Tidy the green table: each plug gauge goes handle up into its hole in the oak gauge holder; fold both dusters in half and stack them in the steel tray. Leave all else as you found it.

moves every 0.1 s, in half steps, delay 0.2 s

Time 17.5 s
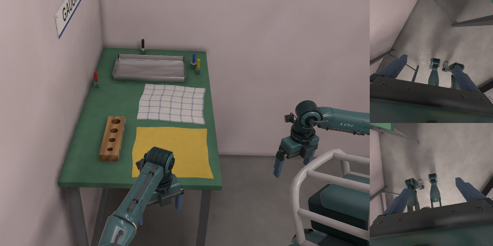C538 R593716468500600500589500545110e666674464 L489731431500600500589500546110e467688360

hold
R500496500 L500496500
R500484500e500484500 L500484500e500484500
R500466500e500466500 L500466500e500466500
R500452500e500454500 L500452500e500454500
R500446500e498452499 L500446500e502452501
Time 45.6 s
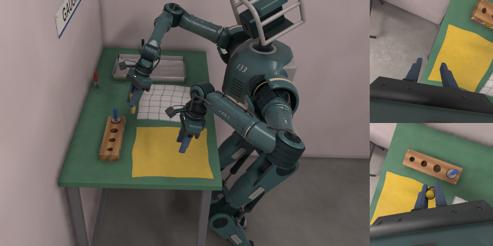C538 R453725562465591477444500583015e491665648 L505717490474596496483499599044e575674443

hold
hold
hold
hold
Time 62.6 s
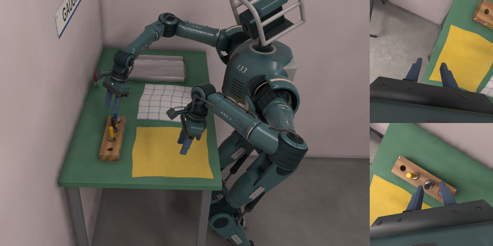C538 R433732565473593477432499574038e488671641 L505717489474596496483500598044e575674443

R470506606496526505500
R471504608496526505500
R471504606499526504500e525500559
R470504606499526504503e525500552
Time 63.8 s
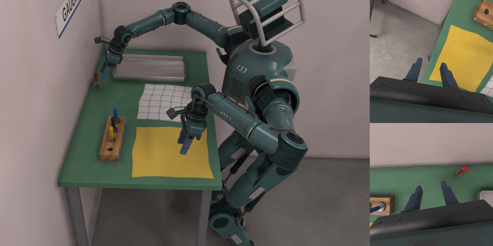C538 R414733633454588493482499598044e502674677 L505716489474596496483500598044e575674443

R482500561499516502500e510502509
R490502537499510502500e505494504
Re505498504
hold
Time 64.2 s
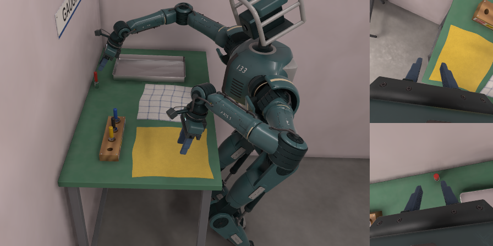C538 R409734651451587499497500600044e505676681 L505716489474596496483500598044e575674443

hold
hold
R491516501
R482536503
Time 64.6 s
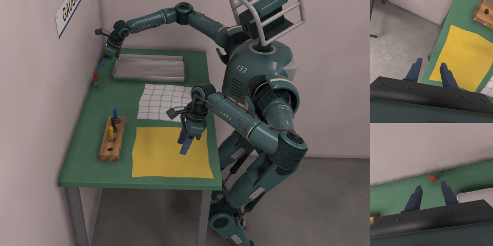C538 R409734653450587500499500600044e505675682 L505717489474596496483500598044e575674443

R475554505
R470558503500500500494
R468558500
R471554499499500502495
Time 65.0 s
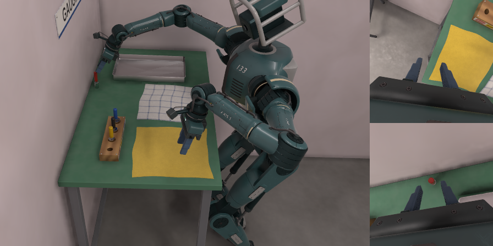C538 R406740653450587500499500600044e502678679 L505716489474596496483500598044e575674443

R477542501
R483530501
R490516499
hold
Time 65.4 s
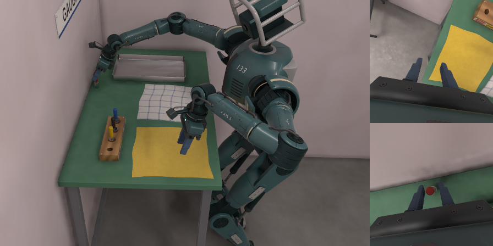C538 R400752654450586499499500600034e497685673 L505716489474596496483500598044e575674443

hold
hold
hold
R500500500500500500466
hold
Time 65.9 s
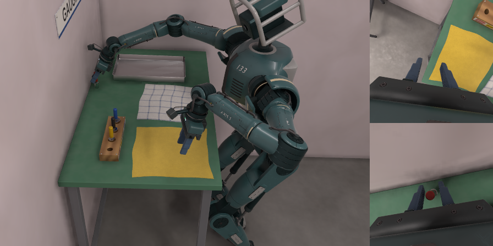C538 R398754653450586499499500600034e496686672 L505716489474596496483500598044e575674443

hold
hold
R500500500
hold
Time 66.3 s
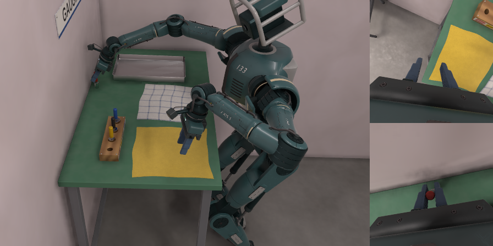C538 R398754653450586499499500600016e496686672 L505716489474596496483500598044e575674443

R500496500
R500474500
R500444500
R500416500
R501398498500498500500
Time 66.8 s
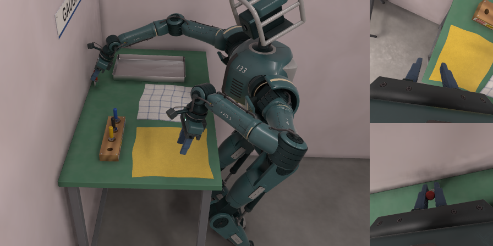C538 R398750653450586499499500600015e497686672 L505717489474597496483500598044e575674443

R504392489e506448500
R509402471501494498500
R519440435501488498500
R527478406500482500500
